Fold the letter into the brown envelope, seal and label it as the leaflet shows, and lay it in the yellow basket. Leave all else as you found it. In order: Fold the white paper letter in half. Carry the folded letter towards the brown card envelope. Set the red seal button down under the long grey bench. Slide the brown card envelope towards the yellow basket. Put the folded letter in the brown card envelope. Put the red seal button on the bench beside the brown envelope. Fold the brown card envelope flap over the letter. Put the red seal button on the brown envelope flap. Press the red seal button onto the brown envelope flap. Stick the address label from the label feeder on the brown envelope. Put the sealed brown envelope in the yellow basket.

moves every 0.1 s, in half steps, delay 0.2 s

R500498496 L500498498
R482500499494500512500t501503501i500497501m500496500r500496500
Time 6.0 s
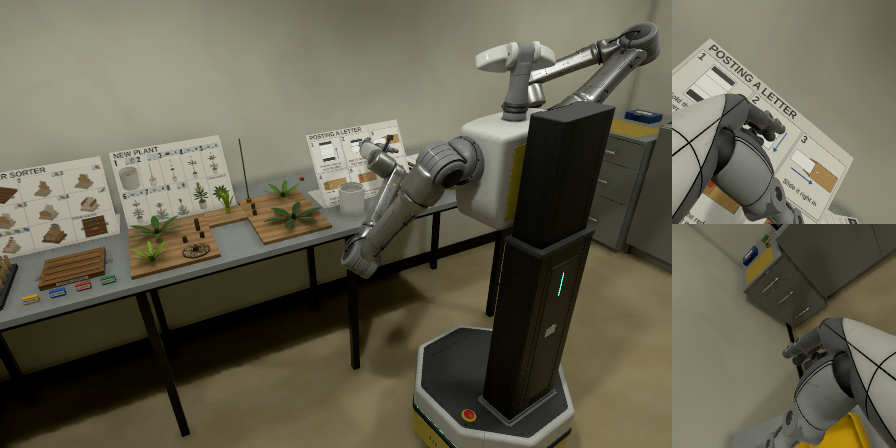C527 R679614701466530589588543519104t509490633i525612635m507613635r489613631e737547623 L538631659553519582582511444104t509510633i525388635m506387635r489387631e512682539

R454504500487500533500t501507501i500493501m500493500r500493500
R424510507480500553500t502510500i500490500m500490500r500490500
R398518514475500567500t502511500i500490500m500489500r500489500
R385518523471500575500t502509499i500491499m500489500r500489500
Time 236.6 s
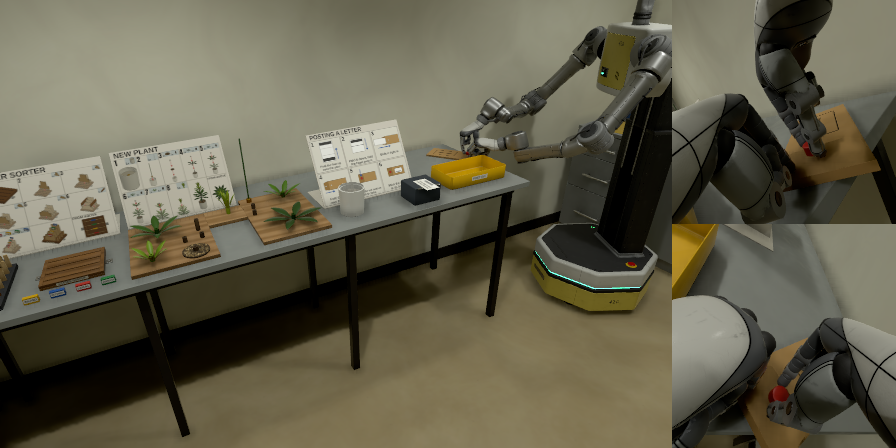C527 R654681774501600496400501498010t516532635i516570636m507548570r489545563e749640830 L655685764455582535583553483000t523452587i518446635m507453580r489457571e749638673

R524486503m500497505r500499506
R542496505i500503499m500498505r500499506
R534506503t500499500m499500507r500499505e518510514 Li499496501
R514510502i500499500m499501505
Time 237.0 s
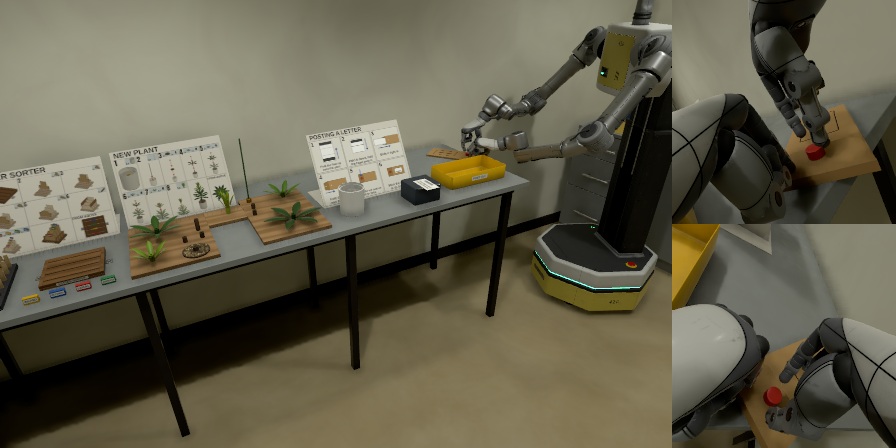C527 R657678774501600496400501498019t515526634i516576635m507546573r489544567e749640831 L655685764455582535583553483000t523452587i518447635m507453580r489457571e749638673

R502512500m500500502
R502512500i500499500m500500502
R502510500
R504510502
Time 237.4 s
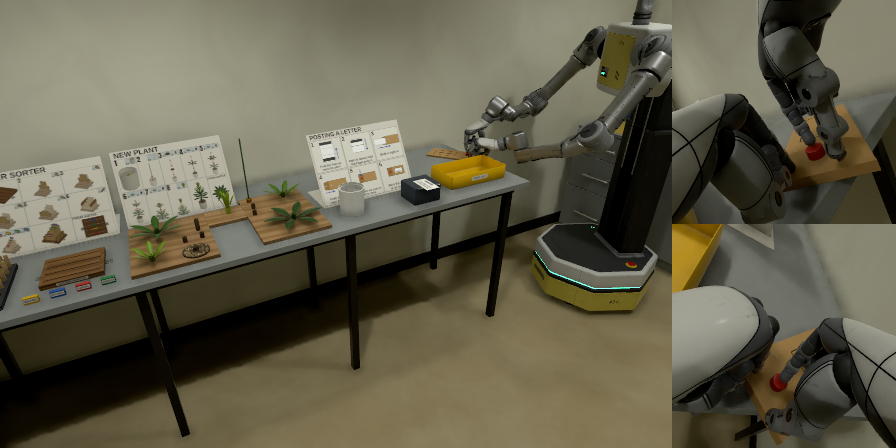C527 R660680774501600496400501498020t514526634i516576635m507546578r489543571e752642833 L655685764455582535583553483000t523452587i518446635m507453580r489457571e749638673

R504510502 Li499497500
Li500501500
hold
Li500501500
Li500502499
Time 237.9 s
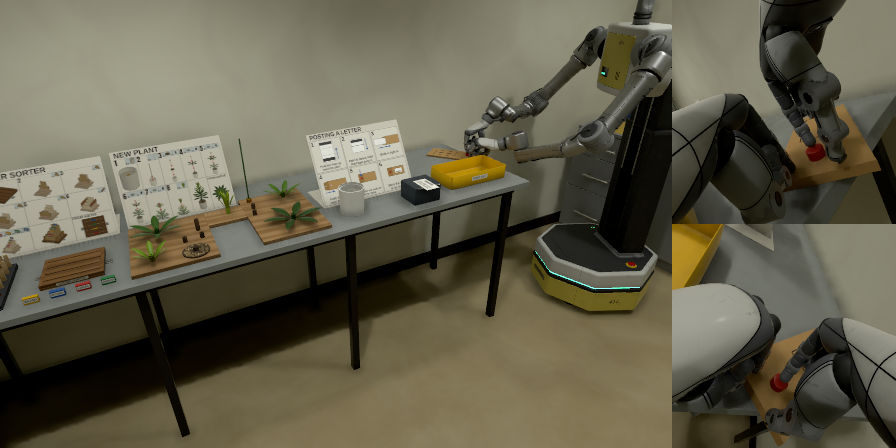C527 R660680775500600496400500498020t514526634i516576635m507547580r489543571e753642833 L655685764455582535583553483000t523452587i518447635m507453580r489457571e749638673

Ri500499501
R502506502t500501500 L502494500i500501500
R504492504502500498500t501505500i500496500 L502474494e486482484
R504474506502498500500i500494500 L500450482
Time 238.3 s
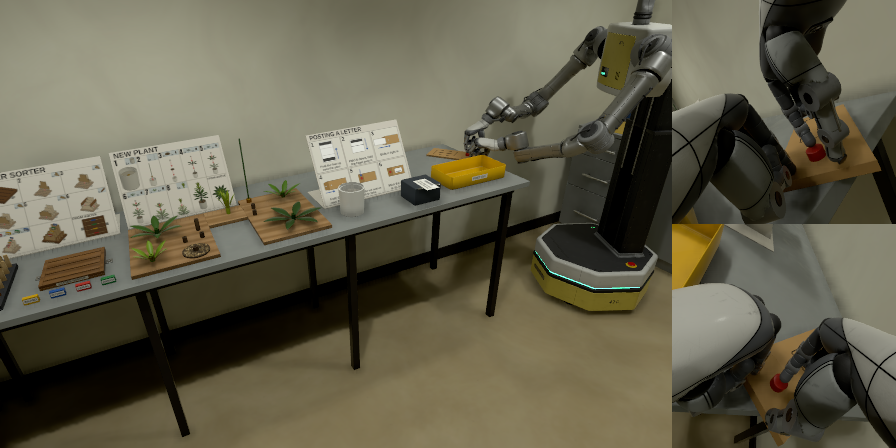C527 R660680775500600496400500498019t514526634i516576635m507547580r489543571e753642833 L655685764455582535583553483000t523452587i519450634m507453580r489457571e749638673

R502446504502494508500t501504500i500494499 L495428454498508504500
R502430500504488516500t501504500i500495500 L492418428498516508500
R502438496508482522500i500496499 L486424406496524510500e504444406
R500454492509478526500t501514496i502486496m500500498r500500498 L482436392496530512500e522460414
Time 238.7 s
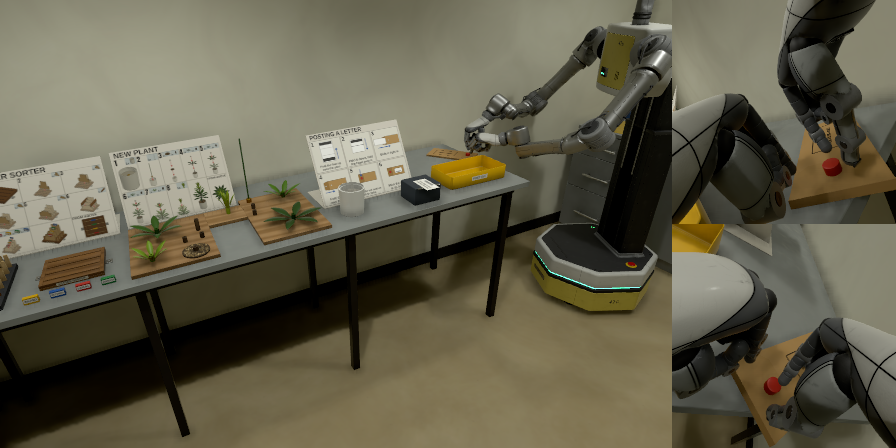C527 R660675775498600497400498496012t515530634i516571636m507547580r489543571e752641835 L655676759455582536582554481000t523452587i519449634m507453580r489457571e746632665

R500466490509476528500t500501500i500499500m500500501r500500501 L478444388496532514500
R502468490509476528500t500505499i500496499m500501500r500501500 L480450386496532514500
R502466490509478528500t500511497i501490497m500500498r500501498 L482450384496532512500
R500466492507478528500t499496501i499504501m500500501r500500501e503492528 L482450384496532512500
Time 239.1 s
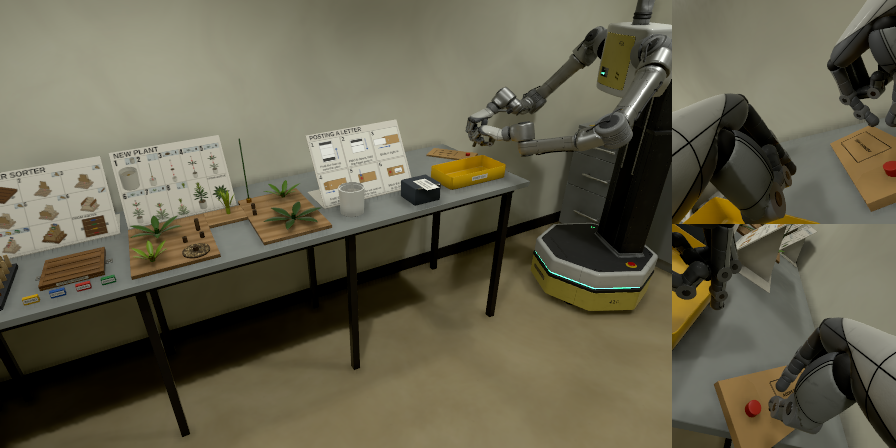C527 R659665774482598501403483483000t517538633i518562633m507547579r489543570e753640841 L652663741455579541573559466000t523452587i519449634m507453580r489457571e751624647

R502470490507478526500m500500501r500499501 L482450390496530514500
R500474494507480524500 L482456402498528512500
R500478496504484520500t499496501 L486462420498524510500
R500482498502488516500 L489470440498518508500
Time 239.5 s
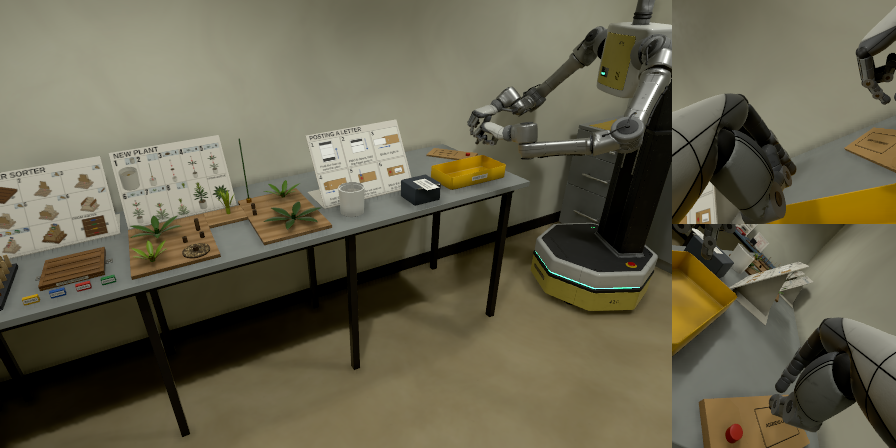C527 R658657772460592503414464464002t516537633i517564635m507547580r489543571e754639846 L647651715458576549555565447000t523452587i519449634m507453580r489457571e759626641

R502490500502492508500 L495484466
hold
R502498502
hold
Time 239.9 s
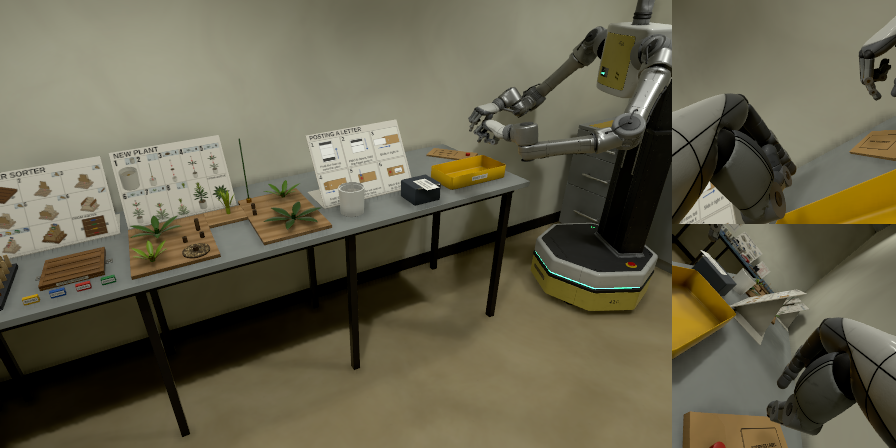C527 R657654770450587501422456455008t516533634i517567635m507547580r489543571e755639849 L644645702460574554544567440000t523452587i519449634m507453580r489457571e756622640

hold
L502496502
hold
L502494504
hold
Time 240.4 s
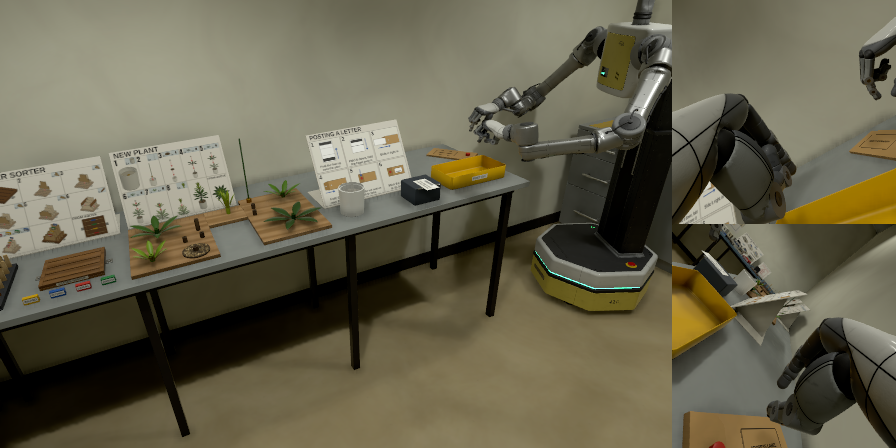C527 R657654770450587501423456454008t516533634i517567635m507547580r489543571e755639849 L644645701461574554544567440000t523452587i519449634m507453580r489457571e756622639

hold
hold
B500502499
B502507498
B505515496
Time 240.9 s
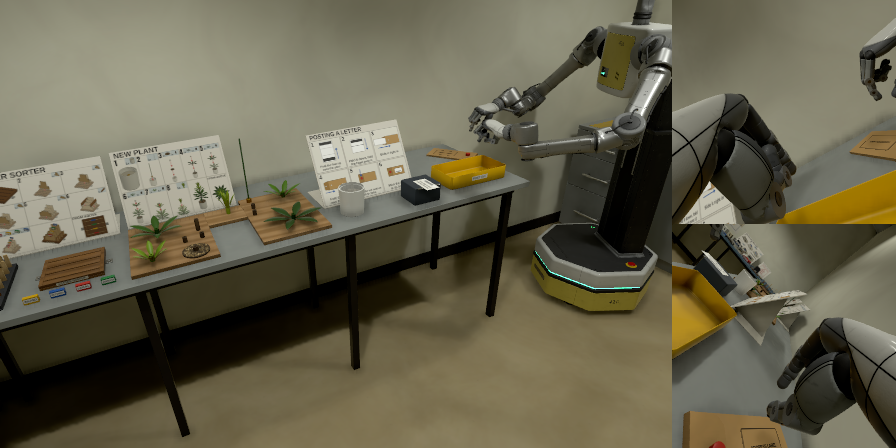C527 R657654771450587501422456454008t516533634i517567635m507547580r489543571e755639849 L644644702461574554544567440000t523452587i519449634m507453580r489457571e756622639

L502500498 B508524493
B511532491
B514540489
B516547487
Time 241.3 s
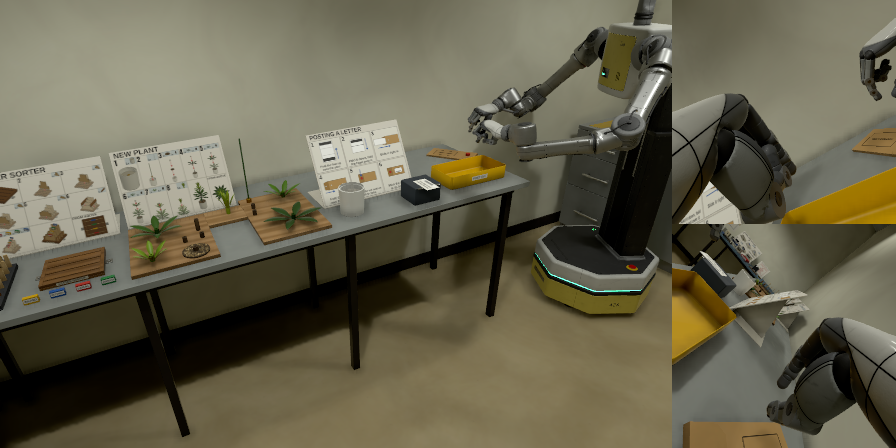C527 R655654766450587502422456456008t516533634i517567635m507547580r489543571e754639844 L641644698461575554543567439000t523452587i519449634m507453580r489457571e753622634

B518553485
B520557484
B522562482
B523565482
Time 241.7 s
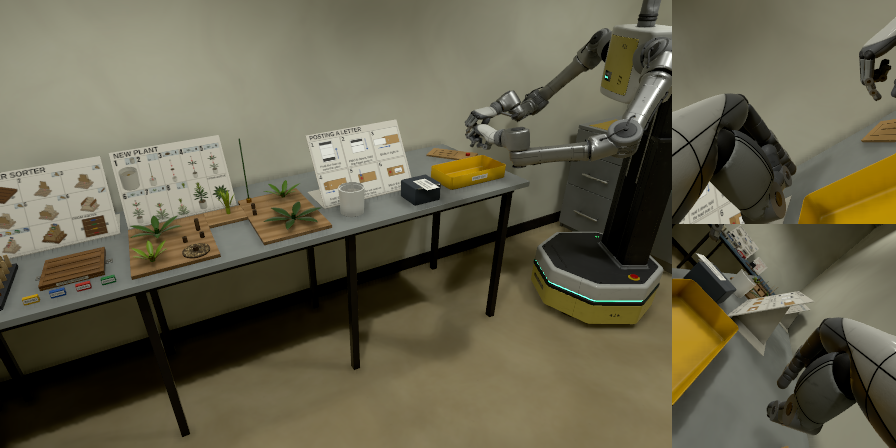C527 R648653752450587504420456459008t516533634i517567635m507547580r489543571e750639828 L631644684464574556541567438000t523452587i519449634m507453580r489457571e741622618

B523566481
B523567481
B523567481
B523565482
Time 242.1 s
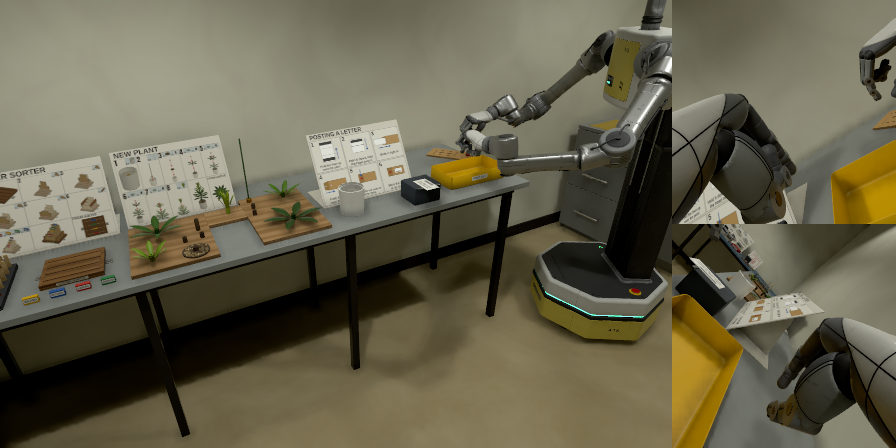C527 R637654735451587507418456463008t516533634i517567635m507547580r489543571e744639805 L617645668467574558538567436000t523452587i519449634m507453580r489457571e724622596

B522562483
B520559484
B518553485
B516547487
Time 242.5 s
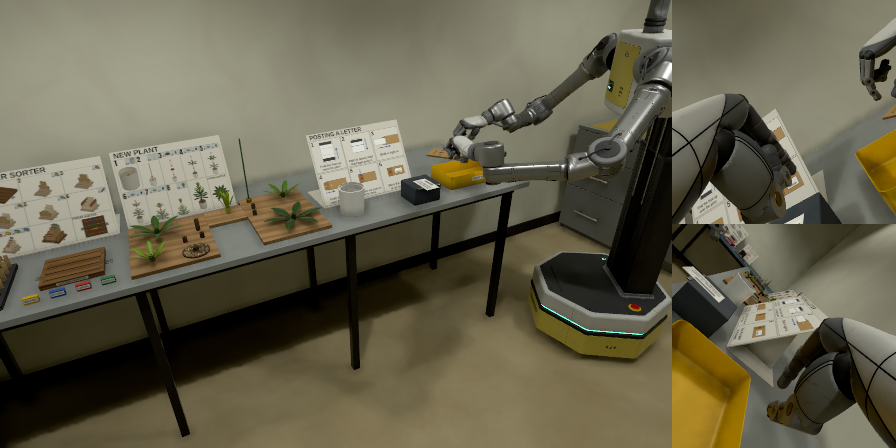C527 R626654718451587509416456468008t516533634i517567635m507547580r489543571e736639782 L602645652470574560534567434000t523452587i519449634m507453580r489457571e704622575

B514540489
B512533491
B509525493
B505517495
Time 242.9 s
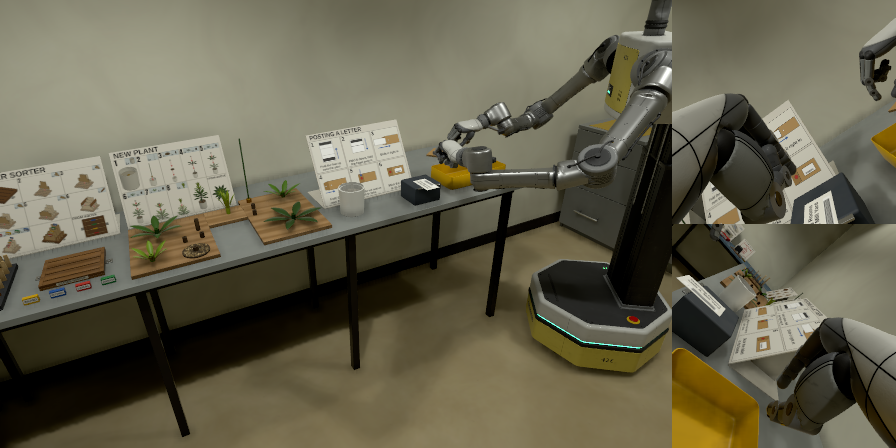C527 R617654706452587511415456471008t516533634i517567635m507547580r489543571e730639766 L591644642472574561532567433000t523452587i519449634m507453580r489457571e690622559

B502508498
hold
hold
hold
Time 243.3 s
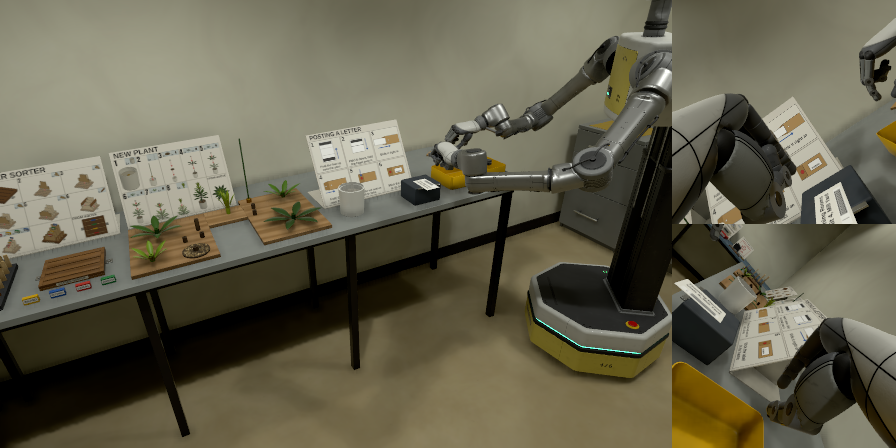C527 R615654703452587512415456472008t516533634i517567635m507547580r489543571e727639760 L588644638473574561531567432000t523452587i519449634m507453580r489457571e684622554

hold
hold
hold
hold
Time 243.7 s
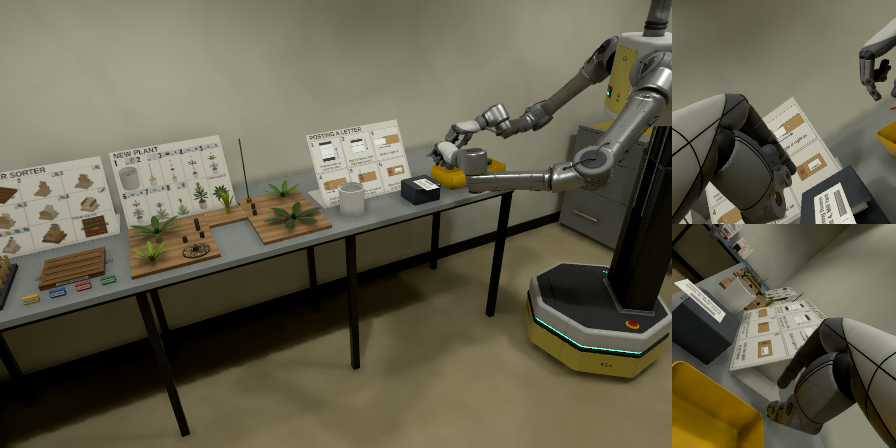C527 R615654703452587512415456472008t516533634i517567635m507547580r489543571e727639759 L588645638473574561531567432000t523452587i519449634m507453580r489457571e684622554

hold
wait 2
Lt499500506i499493502
Lt497505527i498475505
Lt491527544i497456503
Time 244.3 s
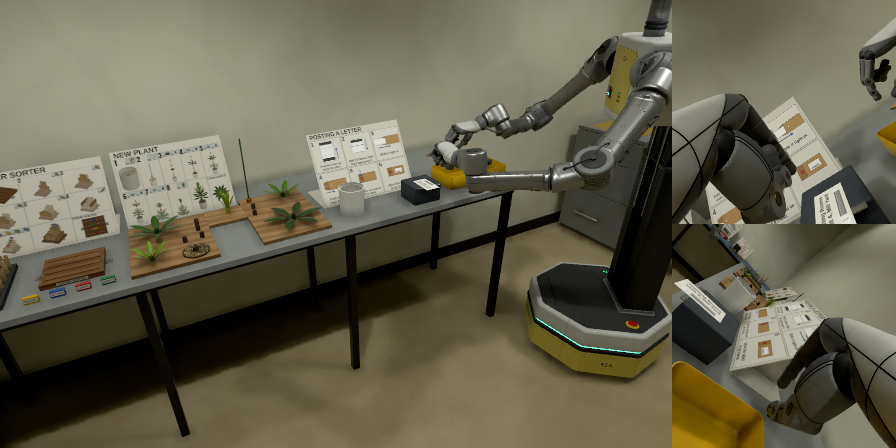C527 R615654703452587512415456472008t516533634i517567635m507547580r489543571e727639759 L588644638473574561531567432000t523452587i519449634m507453580r489457571e684622554

Lt488552539i499451498
Lt490549521i500463495
Lt494532504
Lt498513498
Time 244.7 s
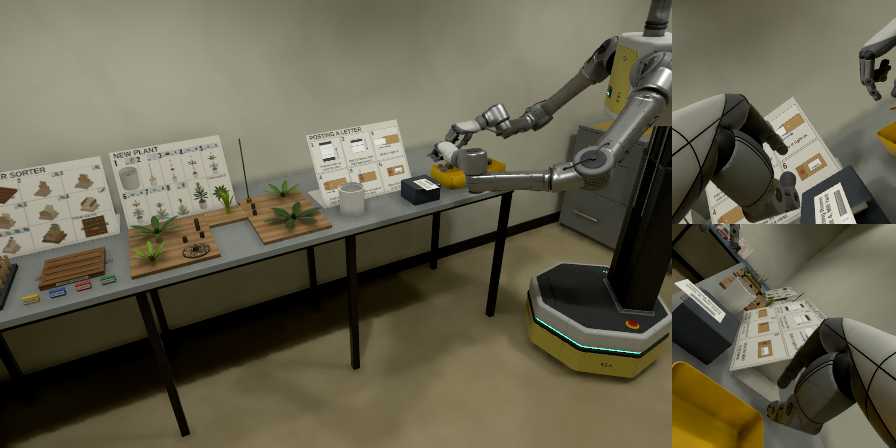C527 R615654703452587512415456472008t516533634i517567635m507547580r489543571e727639759 L588644638473574561531567432014t517465623i516416639m507453580r489457571e684622554

Lt499505499
Li500499500
L502498501t501497500i500507501
L500504502t501492500i500511501
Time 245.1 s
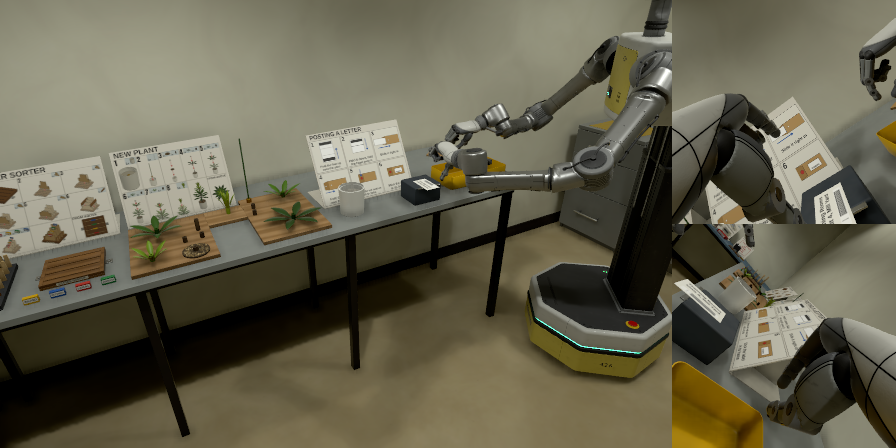C527 R615654703452587512415456472008t516533634i517567635m507547580r489543571e727639759 L588644638473574561531567432071t509508633i516388634m507453580r489457571e684622554

L501510504t502490500i500513501
L501514504t502490500i500511500
L500516502t502490500i500511500
L500518502t502489500i500511500
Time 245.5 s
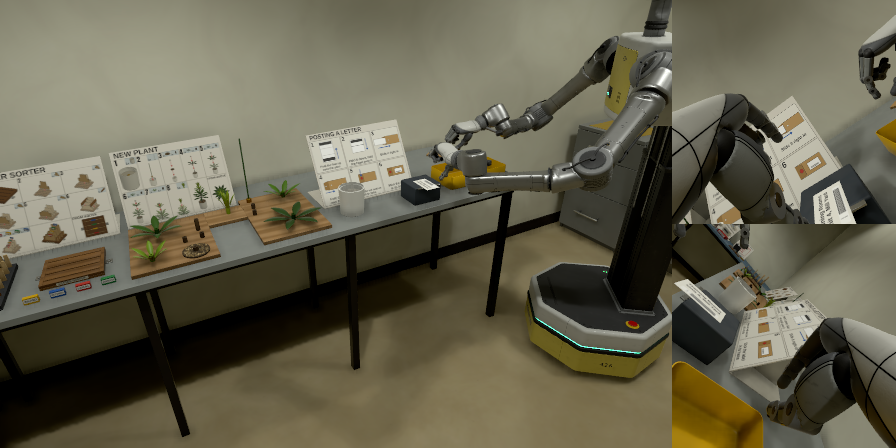C527 R615654703452587512415456472008t516533634i517567635m507547580r489543571e727639759 L588645639473574561531567432062t510503634i516397635m507453580r489457571e684622555

L502518501t502489500i500511500
L502518501t502489500i500511500
L502520501t502489501i500511500
L502520501t502491501i500505500
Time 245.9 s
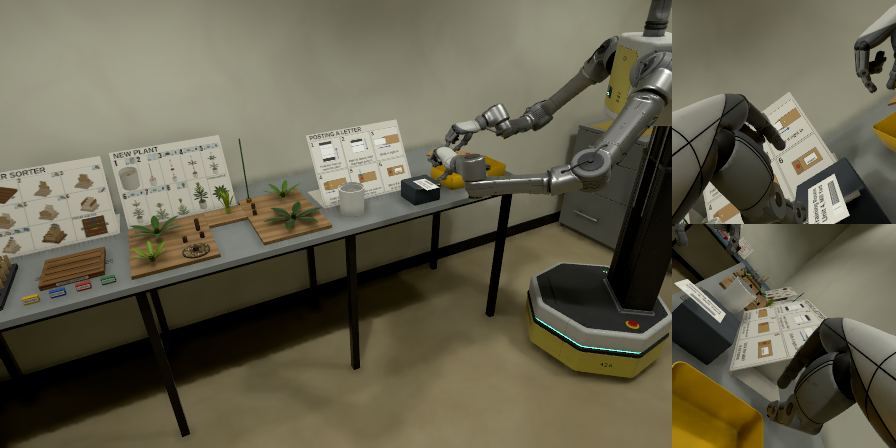C527 R615654703452587512415456472008t516533634i517567635m507547580r489543571e727639759 L587650639473574561531567432040t512489634i516413635m507453580r489457571e684624557

L502518501t501496500
L502518501t500493499i501511498m500500499r500500499
L502518501t500502500i500502500m500499500r500500501
L502520501t500499500m500500501r500500501
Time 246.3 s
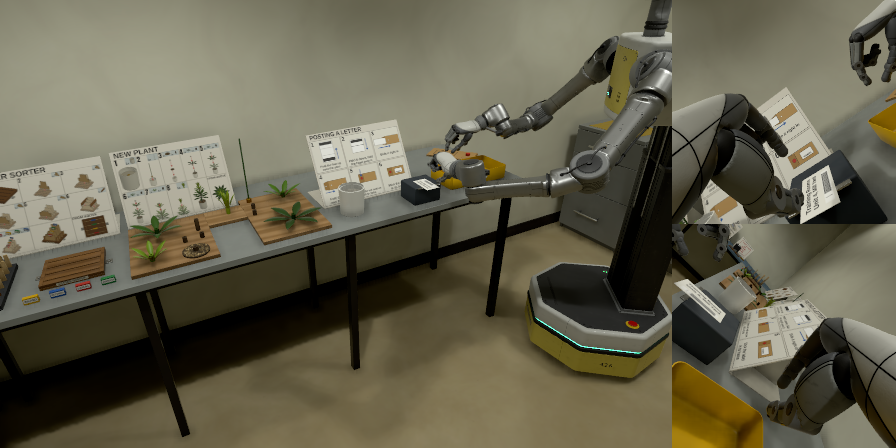C527 R615654703452587512415456472008t516533634i517567635m507547580r489543571e727639759 L587655639473574561531567432024t514478634i517421635m507453580r489457571e685626559

L502520501t500495500i500503500m500500501r500500501
L502518501t502481496i502517496m500500497r500500497
L502518501t500499500i499499500m500499500r500500499
L502518501m500500501
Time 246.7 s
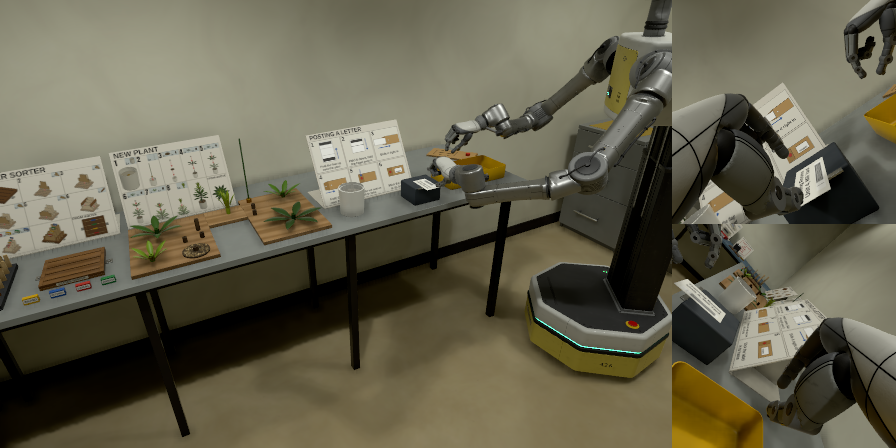C527 R615654703452587512415456472008t516533634i517567635m507547580r489543571e727639759 L587659639473574561531567432022t514477634i517424635m507453580r489457572e685628561

L502518501r500500502
L502516501
L502514501
L502510500
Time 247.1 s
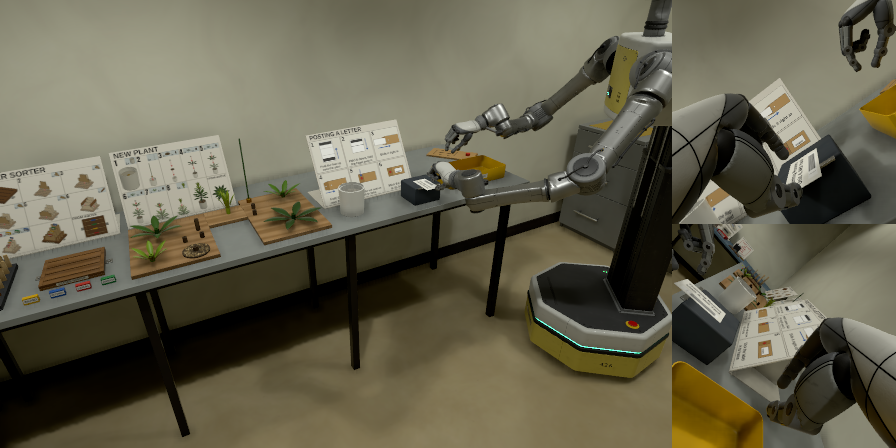C527 R615654703452587512415456472008t516533634i517567635m507547580r489543571e727639759 L587664639473574561531567432019t515474634i516425635m507453580r489457571e686630563

L502506500
hold
hold
hold
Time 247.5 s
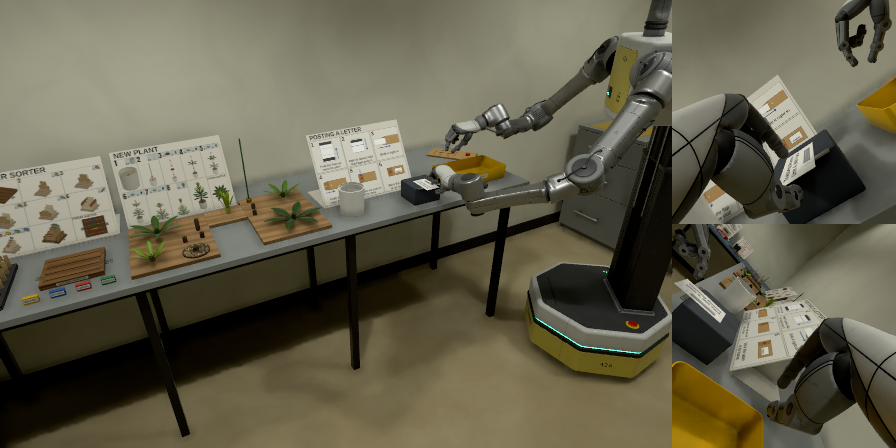C527 R615654703452587512415456472008t516533634i517567635m507547580r489543571e727639759 L587667639473574561531567432020t514475634i516424635m507453581r489457572e686631565

hold
hold
L502498500
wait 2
L500504508
L496512517
L493512524
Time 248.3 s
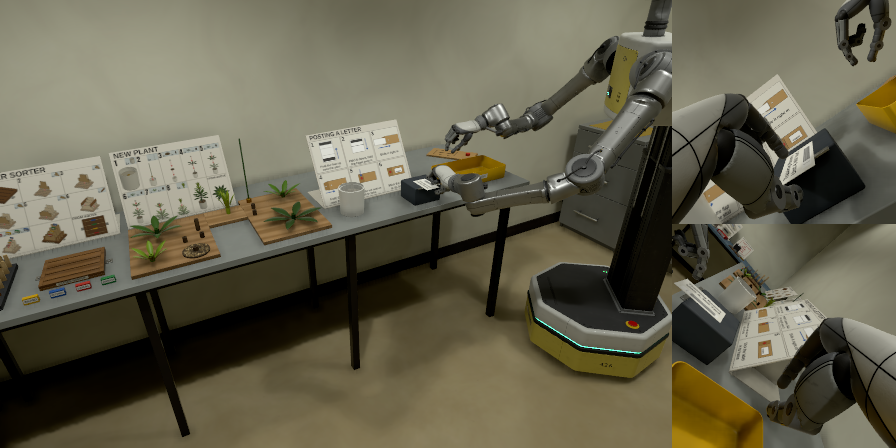C527 R615654703452587512415456472008t516533634i517567635m507547580r489543571e727639759 L587667639473574561531567432020t514475634i516424635m507453581r489457572e686631565

L493508522
L494502520
L497500515
hold
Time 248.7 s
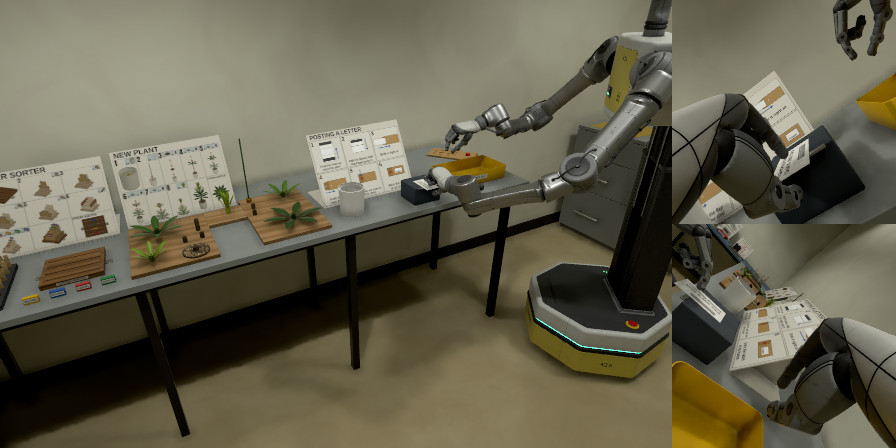C527 R615654703452587512415456472008t516533634i517567635m507547580r489543571e727639759 L585670643473574561531567432020t514475634i516424635m507453581r489457572e684632570

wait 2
Lt501497500i500503500
Lt501495500i500504500
L502496501i500504500
Lt501496500i500504500
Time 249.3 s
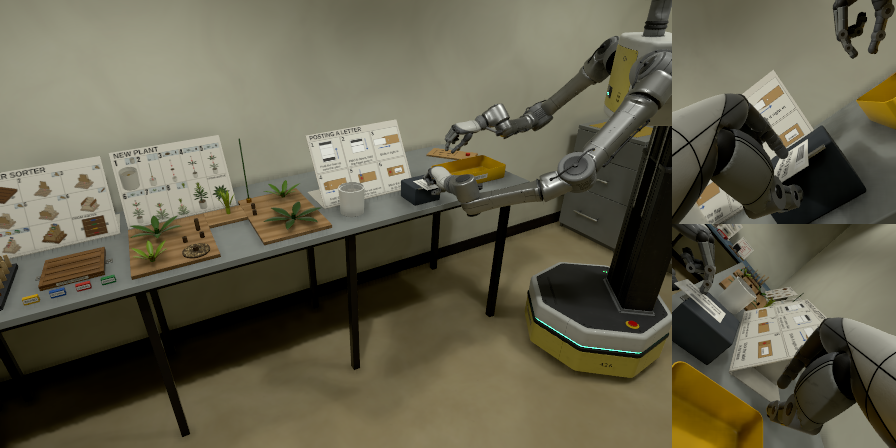C527 R615654703452587512415456472008t516533634i517567635m507547580r489543571e727639759 L585670645473574561531567432019t514475634i516424635m507453581r489457572e683632572

L502496501500500502500t501497500i500504500
Lt500497500i500505500
Lt500497500i500505500
Lt500497500i500505500
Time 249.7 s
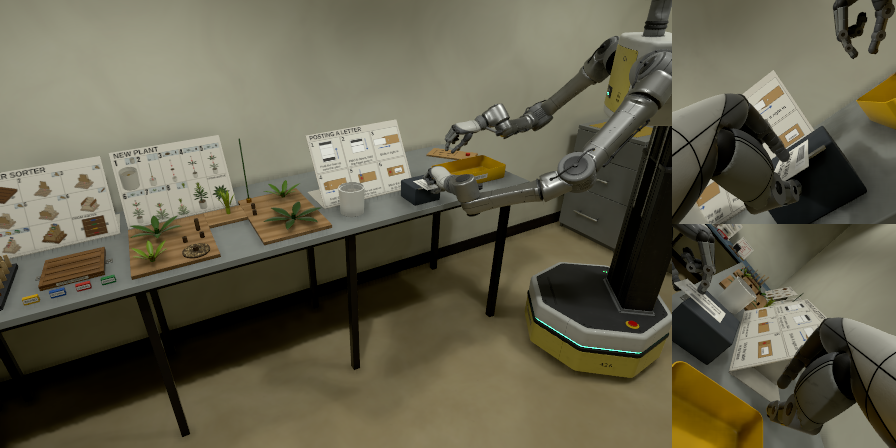C527 R615654703452587512415456472008t516533634i517567635m507547580r489543571e727639759 L585670645472574561530567432012t515469634i516429635m507453580r489457572e683632572

Lt500497500i500505500
Lt501497500i501505500
Lt501497500i501505500
Lt501497500i501505500
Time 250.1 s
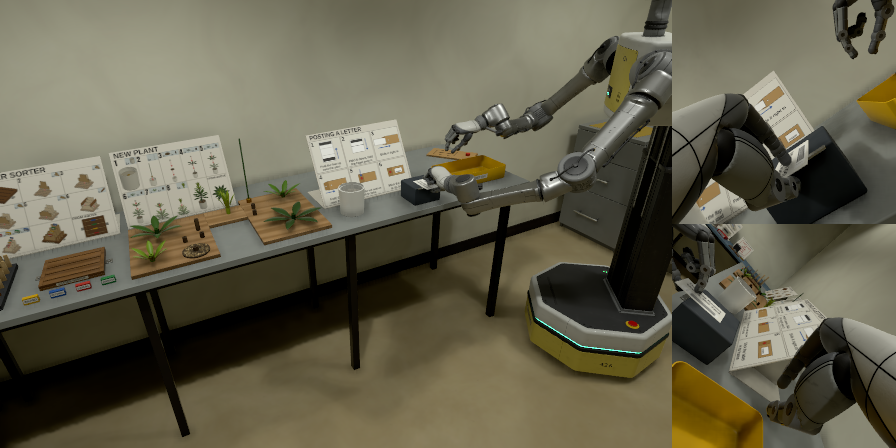C527 R615654703452587512415456472008t516533634i517567635m507547580r489543571e727639759 L585670645472574561530567432005t516466634i517435636m507453580r489457572e683632572

Lt501497501i500501500
Lt501496500
Lt501495500
Lt501493499
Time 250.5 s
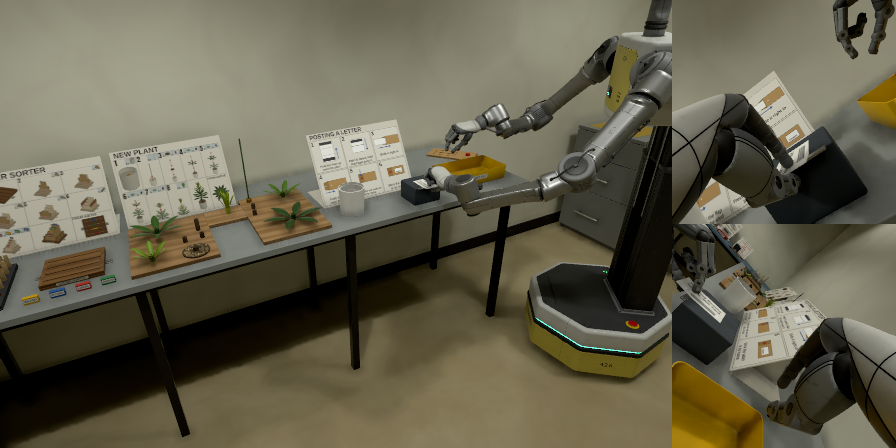C527 R615653703452587512415456472008t516533634i517567635m507547580r489543571e727639759 L585670645472574561530567432001t516463634i517438636m507453580r489457572e683632572

Lt501496499i501506498m500500499r500500499
Lt500495498i501509497m500500497r500500497
Lt500496498m500500496
Lt500496499r500500497
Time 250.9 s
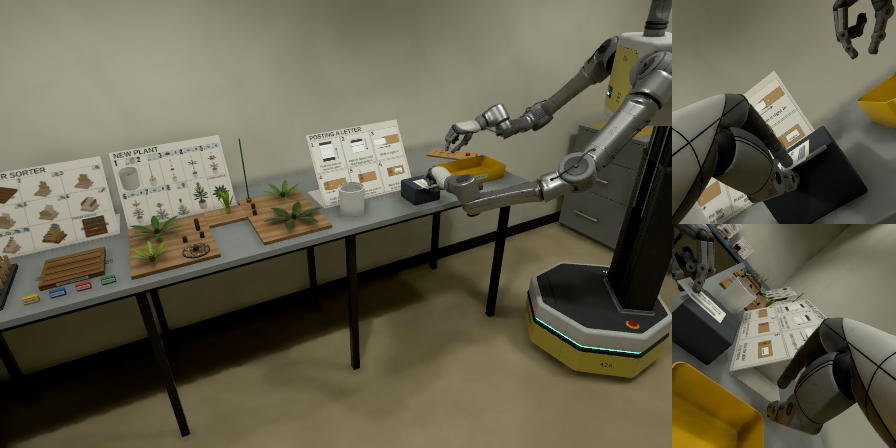C527 R615654703452587512415456472008t516533634i517567635m507547580r489543571e727639759 L585670644472574561530567432000t517460635i517437636m507453580r489457572e683632571

Lt500497499m500500497r500500497
Lt500497499m500500497r500500497
Lt499497499m500500497r500499497
L502496501t499497499m500500497
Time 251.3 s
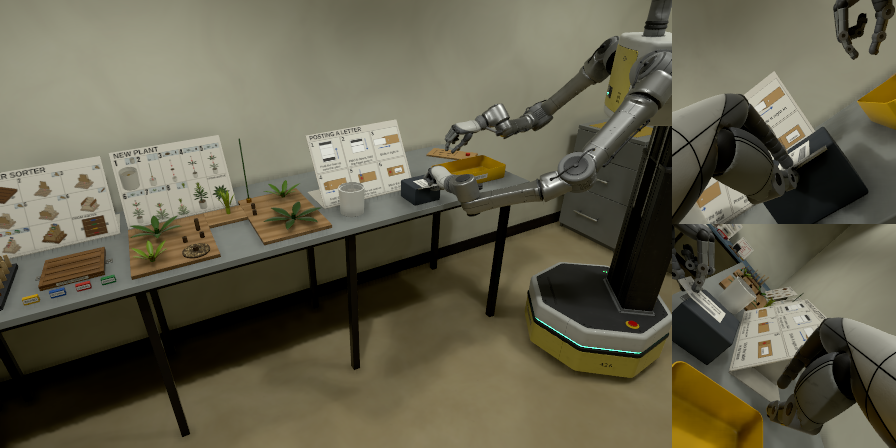C527 R615654703452587512415456472008t516533634i517567635m507547580r489543571e727639759 L585669645472574561530567433000t517459634i517440635m507453576r489457568e683632572

L504484499t499498500m500500497r500499498
L505464497t499498500r500499499
L507440494t499498500r500499499
L508424492t499497499i500502500
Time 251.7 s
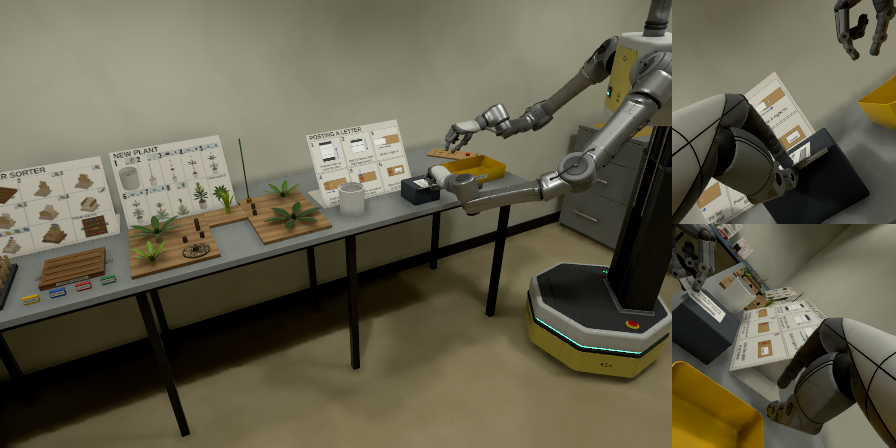C527 R615654703452587512415456472008t516533634i517567635m507547580r489543571e727639759 L584669645472574561530567433000t517458633i518441635m507453573r489456565e683631571

L508420490t499497499i500501500
L507422488500500500500t499497499
L508424490t499497499i500502499
L508430490t499497499
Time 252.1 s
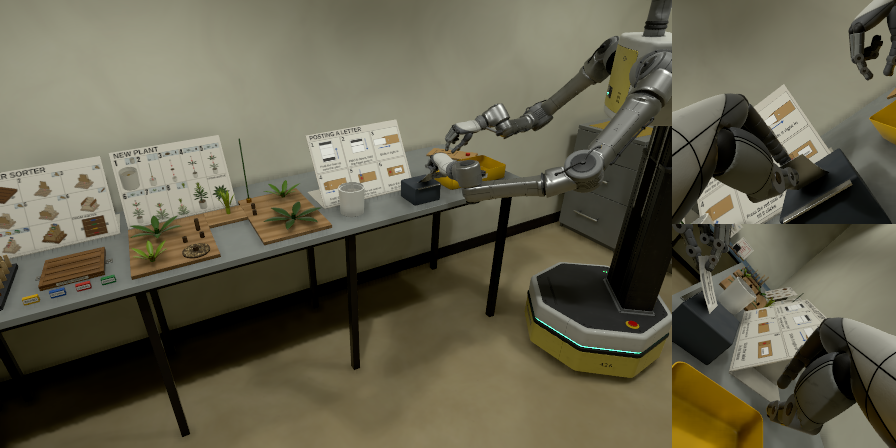C527 R615653703452587512415456472008t516533634i517567635m507547580r489543571e727639759 L585656643472574561531567432000t517458634i518444634m507453572r489455564e683626562

L506436490t499497499
L505454495t499497499
L504478499t499497499
Lt499497499
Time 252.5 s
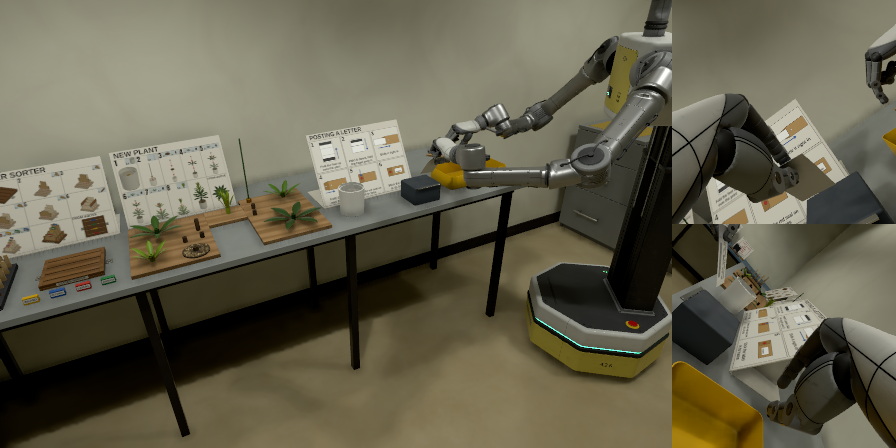C527 R615654703452587512415456472008t516533634i517567635m507547580r489543571e727639759 L586641641472575560531567432000t517457634i518444634m507453572r489455564e682619553

Lt499497499
Lt499497499
Lt499497499 B500498500
Lt499497499 B499491500
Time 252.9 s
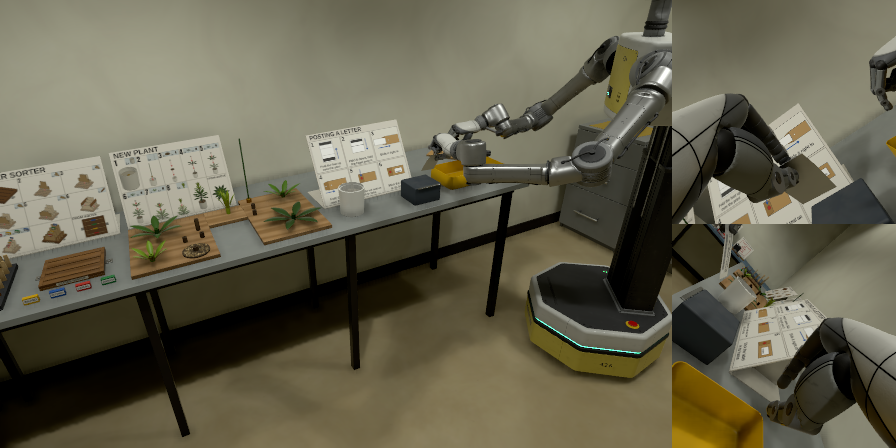C527 R615654703452587512415456472008t516533634i517567635m507547580r489543571e727639759 L587637640472574561530567432000t517457634i518444634m507453572r489455564e682617552

Lt499497499 B499481500
Lt499497499 B498471499
Lt499497499 B497462499
Lt499497499 B496454499
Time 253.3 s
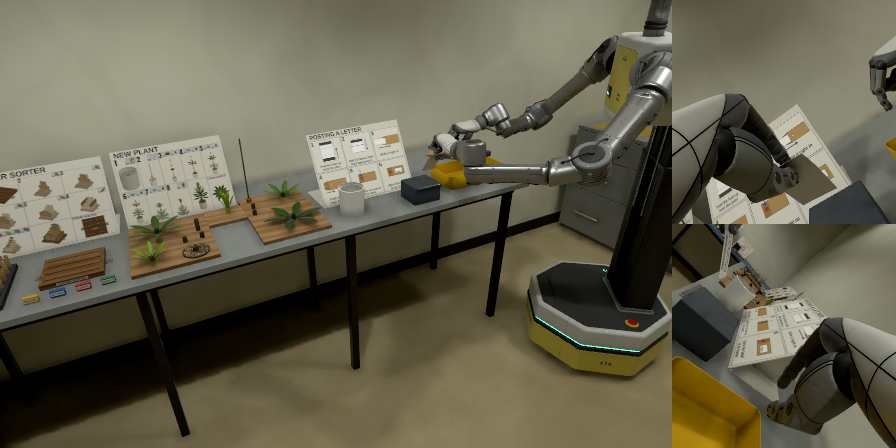C527 R615654705452587512415456472008t516533634i517567635m507547580r489543571e728639763 L587638642472574561531567433000t517457634i518444634m507453572r489455564e683617556

Lt498497499 B496447499
Lt498497499 B495441498
Lt498497499 B495436498
Lt498497499 B495432498
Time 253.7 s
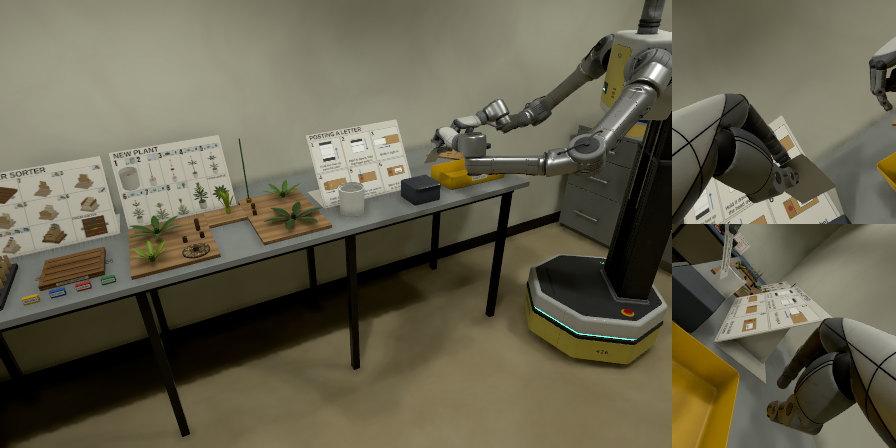C527 R622653725452587512415456472008t516533634i517567635m507547580r489543571e735639782 L594637663472574561530567432000t517457634i518444634m507453572r489455564e688617575

Lt498497499 B495430498
Lt498497499 B494430498
Lt498497499 B494432499
Lt498497499 B495435499
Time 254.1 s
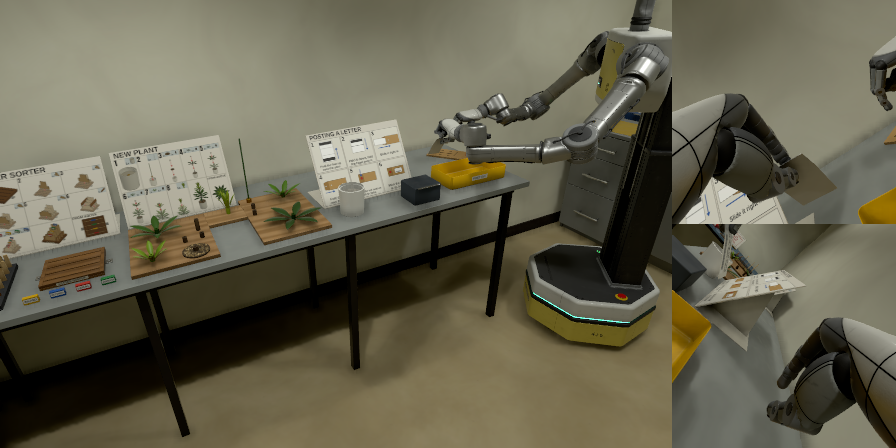C527 R630654750452587512414456473008t516533634i517567635m507547580r489543571e744639809 L601637687473574561530567432000t517457634i518444634m507453572r489455564e696617603

Lt498497499 B495439498
Lt498497499 B495444498
Lt498497499 B496451499
Lt498497499 B497458499
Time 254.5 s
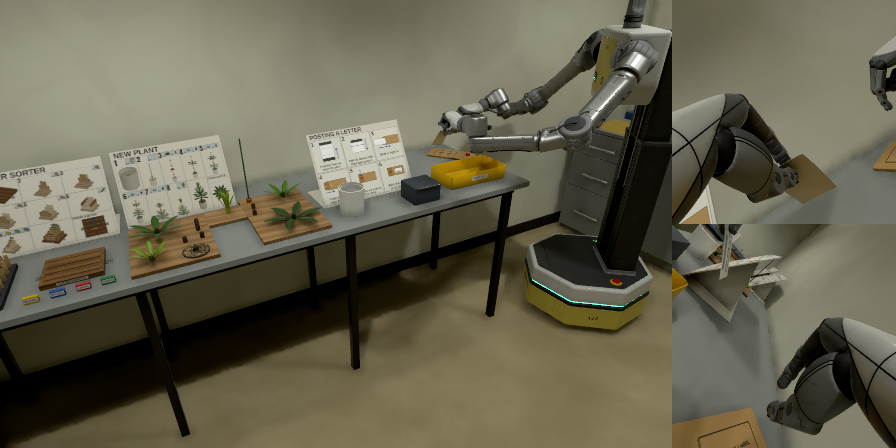C527 R640653781452587512414456473008t516533634i517567635m507547580r489543571e753639836 L611637719473574561530567432000t517457634i518444634m507453572r489455564e705617630

Lt498497499 B498468499
Lt498497499 B499477499
Lt498497499 B499487500
Lt498497499
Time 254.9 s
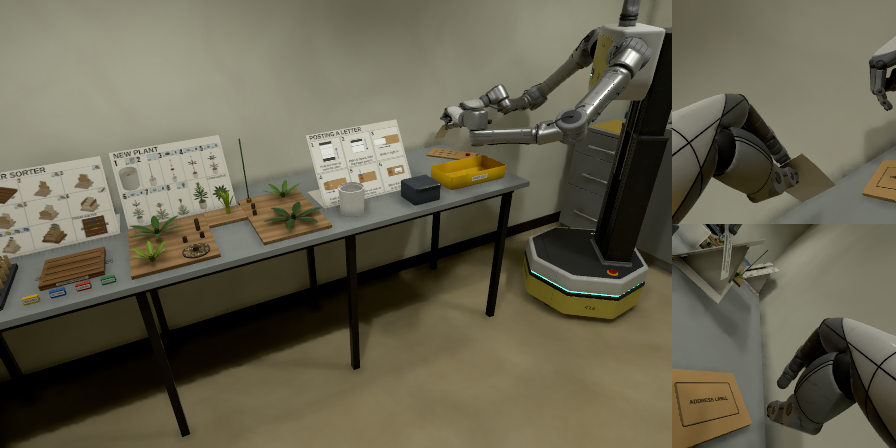C527 R646654800452587512414456473008t516533634i517567635m507547580r489543571e759639853 L617637737473574561529567432000t517457634i518444634m507453572r489455564e710617647

Lt498497499i500502500
Lt498497499
Lt498497499
Lt498496499
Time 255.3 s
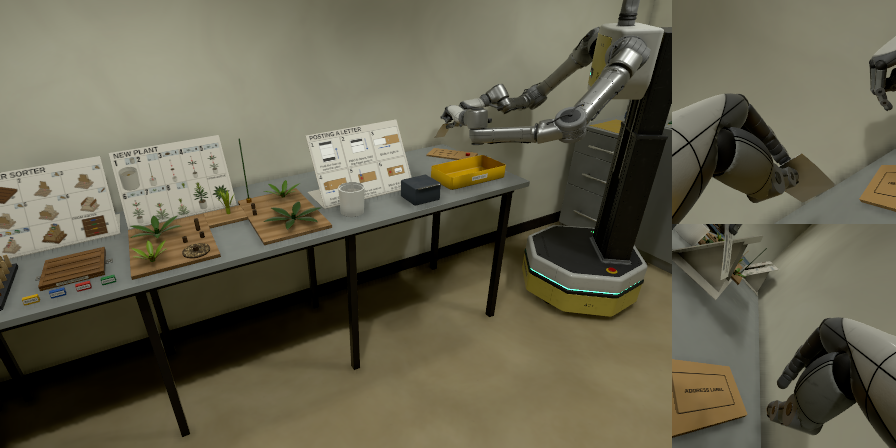C527 R647653802452587512414456473008t516533634i517567635m507547580r489543571e760639857 L618637740473574561529567432000t517457634i518444634m507453572r489455564e711617650

Lt498496499
Lt498496499
Lt498496499i501503499
Lt498496499
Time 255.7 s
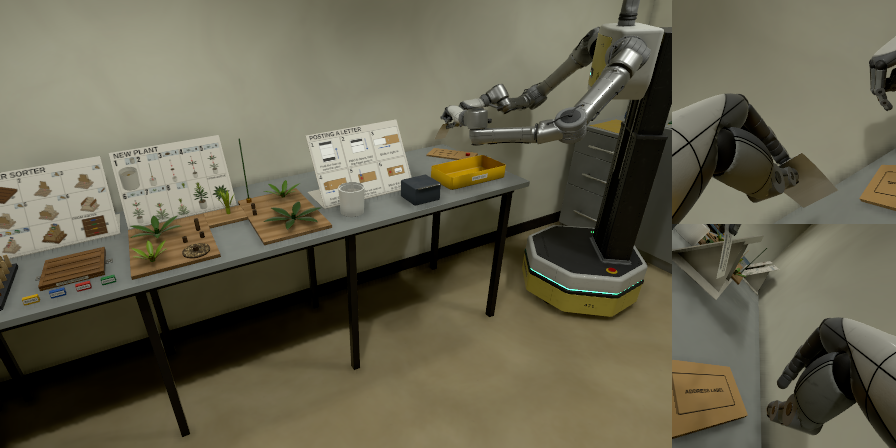C527 R647654802452587512414456473008t516533634i517567635m507547580r489543571e760639856 L618637740473574561529567432000t517457634i518444635m507453572r489455564e711618650

Lt498496499
Re503510487 Lt498496499
Re513528464 Lt498496499
Re520542441 Lt498496499i500504499
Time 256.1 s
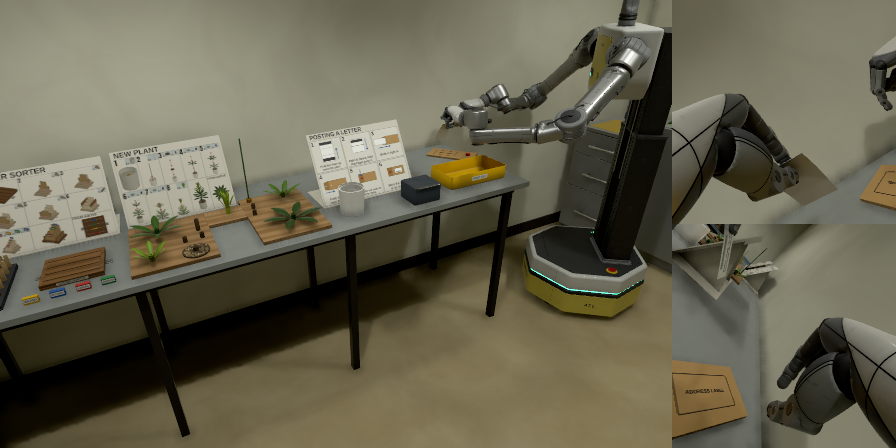C527 R647654802452587513414456473008t516533634i517567635m507547580r489543571e760639856 L618637740473574561529567432000t517457634i518444635m507453572r489455564e711617650

Re521546431 Lt498496498
Re519540429 Lt498496499
Lt498495498
Re503508481 Lt498495499
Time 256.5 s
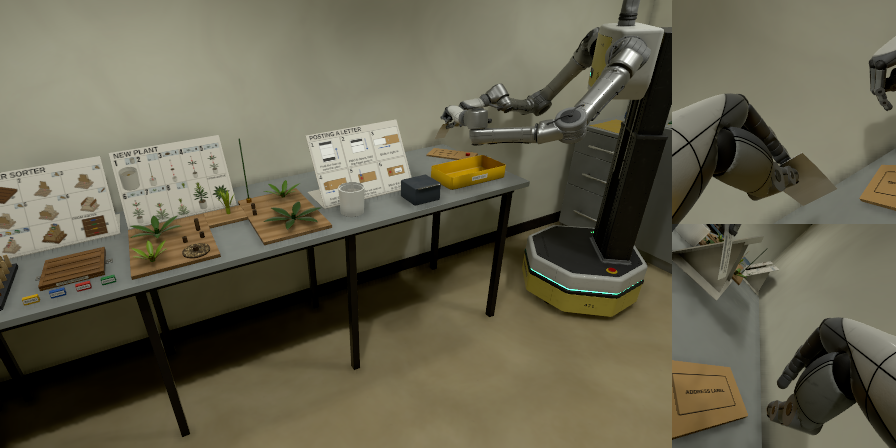C527 R647654802452587512414456473008t516533634i517567635m507547580r489543571e764646846 L618637739473574561529567432000t517457634i518444635m507453572r489455564e711618650

Lt498494498
Lt498495498
Lt498495498
L503498505500498500500t498495498i501505498
